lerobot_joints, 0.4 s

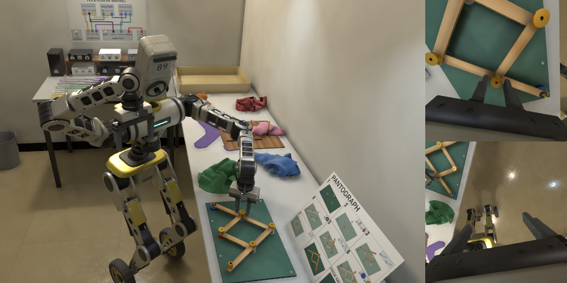R joints 157 49 -115 93 -46 116 -136, 331 -269 421, 0 0 -100, 0 -100 0, 110. L joints 81 14 -83 64 -100 91 162, 544 68 57, 0 0 -100, -92 -38 0, 33. Torso joints 332. Base. Camera 1165 -800 999, -59 63 -51, 71 70 5
{"right_j1.pos": 156.7, "right_j2.pos": 49.3, "right_j3.pos": -115.0, "right_j4.pos": 93.2, "right_j5.pos": -46.3, "right_j6.pos": 115.5, "right_j7.pos": -135.6, "right_grip.pos": 100, "left_j1.pos": 81.4, "left_j2.pos": 13.7, "left_j3.pos": -82.6, "left_j4.pos": 63.6, "left_j5.pos": -100.1, "left_j6.pos": 90.9, "left_j7.pos": 161.8, "left_grip.pos": 30, "t1.pos": 332.2, "forward.pos": 0.0, "left.pos": 0.0, "turn_left.pos": 0.0}

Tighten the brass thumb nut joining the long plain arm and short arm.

{"right_j1.pos": 156.7, "right_j2.pos": 49.3, "right_j3.pos": -115.0, "right_j4.pos": 93.2, "right_j5.pos": -46.3, "right_j6.pos": 115.5, "right_j7.pos": -135.5, "right_grip.pos": 100, "left_j1.pos": 81.3, "left_j2.pos": 13.7, "left_j3.pos": -82.6, "left_j4.pos": 63.6, "left_j5.pos": -100.2, "left_j6.pos": 90.9, "left_j7.pos": 163.0, "left_grip.pos": 0, "t1.pos": 332.2, "forward.pos": 0.0, "left.pos": 0.0, "turn_left.pos": 0.0}
